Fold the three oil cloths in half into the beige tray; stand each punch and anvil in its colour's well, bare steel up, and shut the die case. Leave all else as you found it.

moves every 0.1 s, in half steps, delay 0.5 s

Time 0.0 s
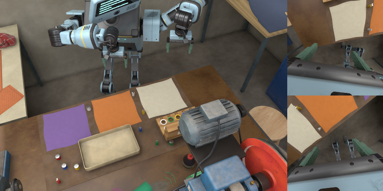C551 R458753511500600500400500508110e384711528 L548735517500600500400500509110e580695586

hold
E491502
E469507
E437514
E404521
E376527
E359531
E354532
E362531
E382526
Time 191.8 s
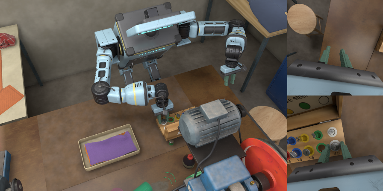C551 R525800444509597476406500465033e444749459 L626782497509596475406500465032e646744582

R481450504498496499500
R470450501498490499500
R466464494499480497500
R469484486499472497500
R468496483498466499500
R468496483498466499500e452500508
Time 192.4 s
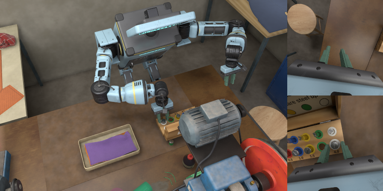C551 R524795445509597476407500464036e442746459 L626782497509596475406500465032e646744582

R470494484499466497500e452498509
R470494484499466497500e458500510
R468496483498466499500
R470496484496464499500
R473496486497464497500
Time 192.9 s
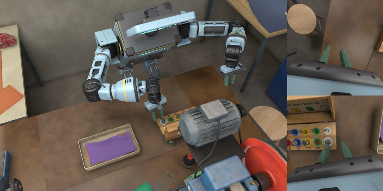C551 R516788443515596477415500447036e432745460 L626782497509596475406500465032e646744582

R477496487499466497500
R481498488501466498500
R484500492499466497500
R486500492499466497500
R486498491500466496500
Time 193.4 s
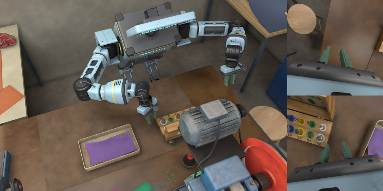C551 R507787438524595481440500420036e418746463 L626782497509596475406500465032e646744582

R485498490500466496500e487500506
R485500490499466497500
R486498492499464497500
R486500492501464498500
R484498492501466498500
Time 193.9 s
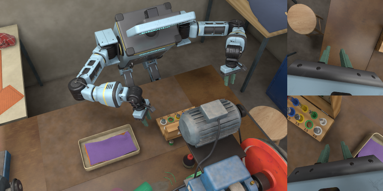C551 R502786435531594490468500405036e413748465 L626782497509596475406500465032e646744582

R485500490499466497500
R486500492499468497500
R488500493499472497500
R491500495501478498500
R493500495501484498500
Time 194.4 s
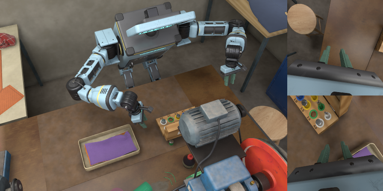C551 R498786433535594501500501400036e411749466 L626782497509596475406500465032e646744582

hold
hold
hold
B504500500
B516500500
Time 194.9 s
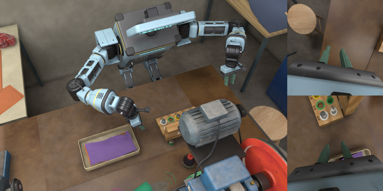C551 R495786431536593510525500403036e412750466 L626782497509596475406500465032e646744582

B532501500
B546502500
B552502500
B549502500
B539502500
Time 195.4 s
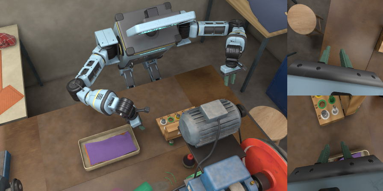C551 R495785430536593510527500404036e413750464 L626781496509596475406500465032e647744580

B524501500
hold
hold
hold
hold
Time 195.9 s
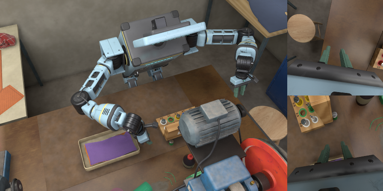C551 R505786407536593510527500404036e421750445 L635782474509597475406500465032e655744561

hold
hold
hold
hold
R500500500
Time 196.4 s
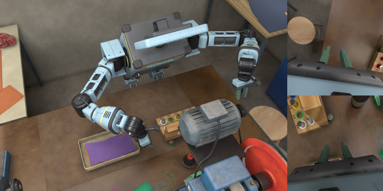C551 R506785405536593510527500404036e423750439 L637782471509596475406500465032e657744556

hold
R500500500500498500500
R504500500500490500500
R509502499501482498500
R513502499501474498500
R514502497501470498500
R514502497501470498500
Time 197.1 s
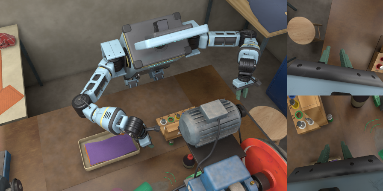C551 R506786405536593510527500404036e423750439 L637782471509596475406500465032e657744556

R514502497503468499500
R514502497503468499500
R514502497501468498500
R513502499501468498500
R513502499501468498500
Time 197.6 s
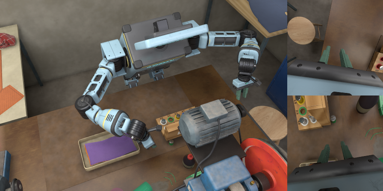C551 R508786404535592517544500410036e428751437 L637782471509596475406500465032e657744556

R514502497501470498500e538490491
R514502497501470498500
R512502496501468498500
R514502497501468498500
R517504500500468500500
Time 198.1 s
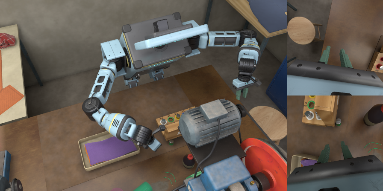C551 R512787403529591529571501429036e439752434 L637782471509596475406500465032e657744556

R519506505500468500500
R519508505502470501500
R519510505502470501500
R519510505503468499500
R519508505501468498500
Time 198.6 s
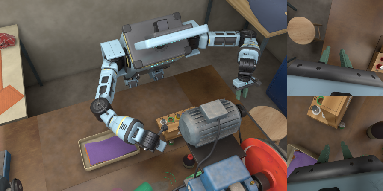C551 R516787402520590538588500453036e450750433 L637782471509596475406500465032e657744556

R519508505500468500500e545490504
R519508505502468501500e549482506
R520506503502470501500e550482508
R522508504501470498500
R526512510501472498500
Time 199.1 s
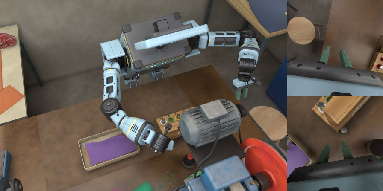C551 R521789404509590544598500480036e463750433 L637782471509596475406500465032e657744556

R530518516502476501500
R532518518502478501500
R530516518502482501500
R523512513502486501500
R514508508500492500500
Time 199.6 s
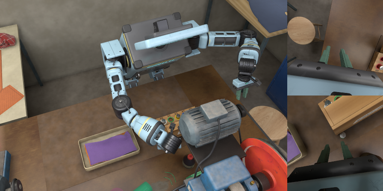C551 R527792405496589545600499509036e476748435 L637782471509596475406500465032e657744556

R507504505500496500500
R502502501
hold
hold
hold
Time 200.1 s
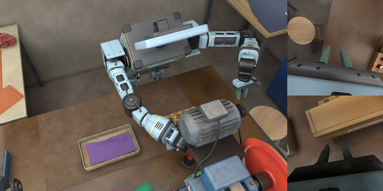C551 R534795409488588546597500526036e486749438 L637782471509596475406500465032e657744556

R499504502500500500496
R499508504
R497512507
R497514507
R496516509
R496516509
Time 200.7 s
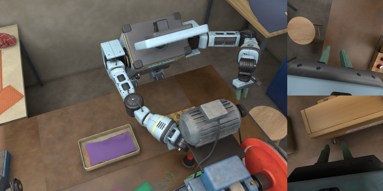C551 R535796409487588545596500527036e486749438 L637782471509596475406500465032e657744556

R499514508
R500512506
R498510506
R499508504
hold
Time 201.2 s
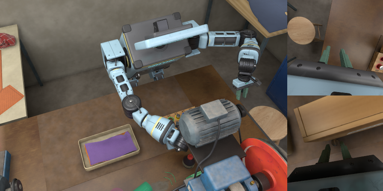C551 R534799411487588545596500527032e483752437 L637782471509596475406500465032e657744556

hold
hold
R500500500500500500468
hold
hold
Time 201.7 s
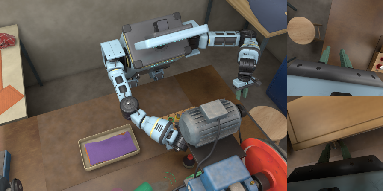C551 R534802413487588545596500527032e481754436 L637782471509596475406500465032e657744556

hold
hold
hold
hold
hold
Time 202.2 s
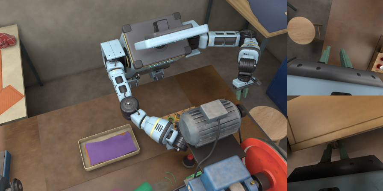C551 R534802413487588545596500527023e481754436 L637782471509596475406500465032e657744556

R500490494
R503478486
R501462479500504500500
R496456477500508500500
R481460476500518500500
R469468475500526500500e462480488
R463476479500530500500
R465480485500532500500
R471486491500534500500
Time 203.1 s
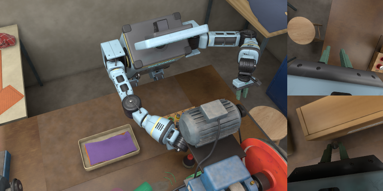C551 R534796409489588546597500524023e485750437 L637782471509596475406500465032e657744556

R472492496500536500500
R475494499502536501500
R475494499502534501500
R475494497500534500500
R475494497500534500500e437500502
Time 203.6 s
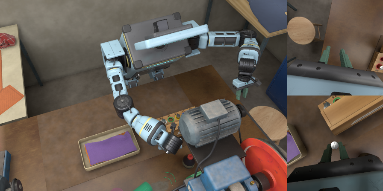C551 R525789404502588547600500497023e471747434 L637782471509596475406500465032e657744556

R475494499500536500500e440498501
R475492499500536500500e438498504
R478496507500534500500
R483496517500534500500
R487498523503534499500
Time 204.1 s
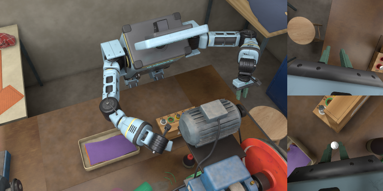C551 R519788404515588544595500468023e458749432 L637782471509596475406500465032e657744556

R487498523503534499500
R485498522500534500500
R485498522500536500500
R485498522500536500500
R484498520500534500500
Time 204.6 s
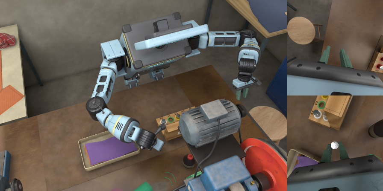C551 R513787407530588536577500436023e438750434 L637782471509596475406500465032e657744556

R484496520502534501500e451494522
R483498521502534501500e453490523
R485498522500536500500
R487498523500536500500
R495498524500534500500
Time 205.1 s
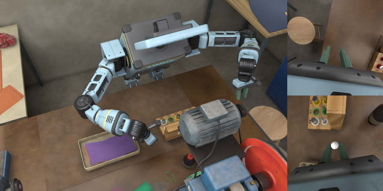C551 R509787413540588524553500415023e423751439 L637782471509596475406500465032e657744556

R503498527500534500500
R506500528502534501500
R506500528502534501500
R506500528500534500500
R506498530500536500500
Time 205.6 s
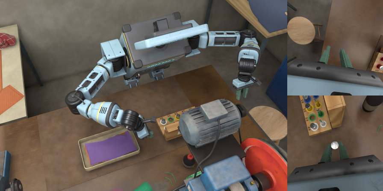C551 R506786419546588510522500402023e412749445 L637782471509596475406500465032e657744556

R506498530500536500500
R506500530500536500500e497488501
R506500528500534500500
R506500528500534500500
R508500529502536501500
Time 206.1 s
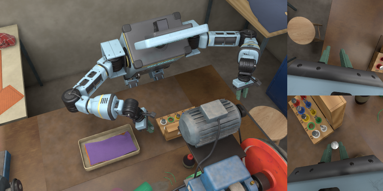C551 R508786426547588495490500401023e409748447 L637782471509596475406500465032e657744556

R513500528502536501500
R520500525500536500500
R528502523500536500500
R529502524500534500500
R529502524500534500500e565486471
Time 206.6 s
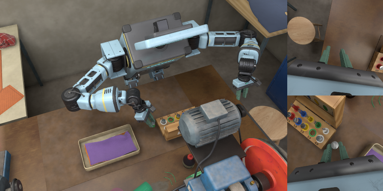C551 R510786434543588480458500409023e410746446 L637782471509596475406500465032e657744556

R529500524500536500500
R529500524500536500500
R529502524500536500500
R530502522500534500500
R533504521500532500500
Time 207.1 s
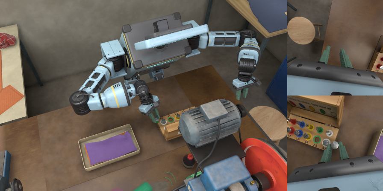C551 R516787441534588468432500427023e424745439 L637782471509596475406500465032e657744556

R538506519500528500500
R543510516500520500500
R547516511500514500500
R536524505500510500500e549506500
R524528498
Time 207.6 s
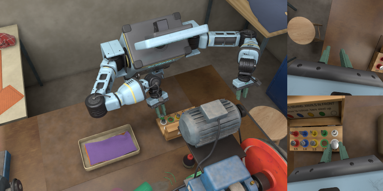C551 R525787447522588458412500452023e445743433 L637782471509596475406500465032e657744556

R512526496501502498500
R505522498
R503512499
hold
R500500500
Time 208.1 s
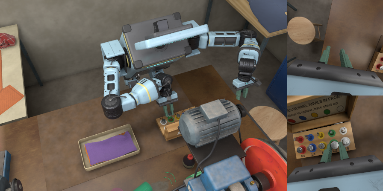C551 R535792449516588456407499464023e461744433 L637782471509596475406500465032e657744556

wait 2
R501502498
R503504499
R503504499
R503504499
R502504501
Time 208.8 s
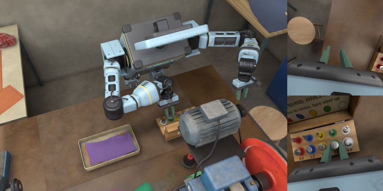C551 R536795449517588456407500465023e461747433 L637782471509596475406500465032e657744556

R500506500
R500506500
R500508500
hold
hold
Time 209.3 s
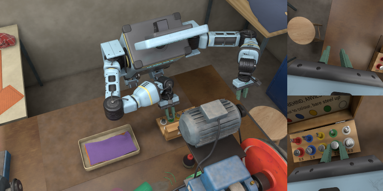C551 R536796448517588456406500465023e462747433 L637782471509596475406500465032e657744556

hold
R500502500
hold
R500504500
R500504500
R500504500
R500502500
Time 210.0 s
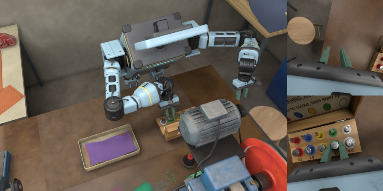C551 R536798448517588456407500465023e462748433 L637782471509596475406500465032e657744556

R500502500
hold
hold
R500500500500500500510
R500500500500500500508
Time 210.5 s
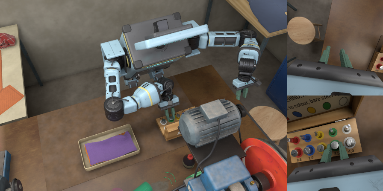C551 R536799448517588456407500465023e462749433 L637782471509596475406500465032e657744556

hold
hold
hold
hold
R499492504
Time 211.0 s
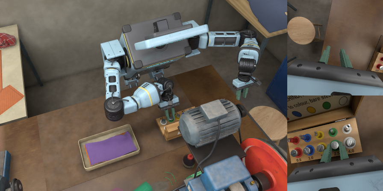C551 R536799448517588456407500465030e462749433 L637782471509596475406500465032e657744556

R498482506
R497472507
R498466510
R500462511
R502462511e508472501
R503464510e509470504
R502468507
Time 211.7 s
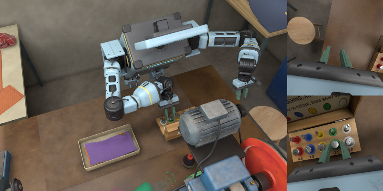C551 R536796449517588456407500465031e462748433 L637782471509596475406500465032e657744556

R500476504e503476503
R500484504e503474503
hold
hold
hold
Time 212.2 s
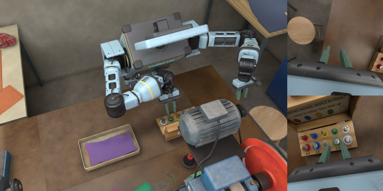C551 R536786452517588456407500465031e464741433 L637782471509596475406500465032e657744556

hold
R506490496502500501539
R514478490504500501500
R523466485507502503500
R525460484509502504500
R528456483509500504500
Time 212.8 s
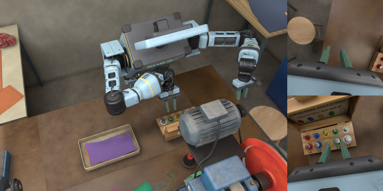C551 R536784453517588456407500465031e464737433 L637782471509596475406500465032e657744556

R529458481509500504500
R529462475509502504500
R528464470509502504500
R529466468509500504500
R530468466509498504500
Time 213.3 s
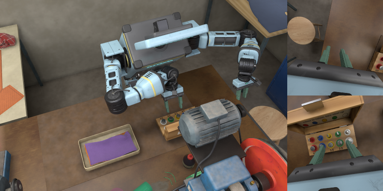C551 R541776449515591461406500465070e467733434 L637782471509596475406500465032e657744556

R528476461507500503500
R525484458506500502500e517488506
R523494457506500502500
R519498460
R515502467502500501500
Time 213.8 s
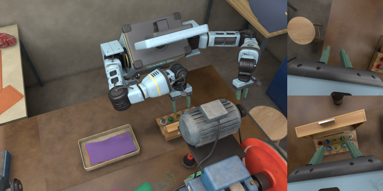C551 R548767443511594469406500466070e471731436 L637782471509596475406500465032e657744556

R509502476502500501500
R505502487
hold
hold
hold
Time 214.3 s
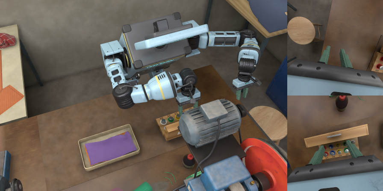C551 R555763431509596475406500466070e477729437 L637782471509596475406500465032e657744556

hold
R501504498500500500492
R501508496
R500514494
R501516492
R501518492
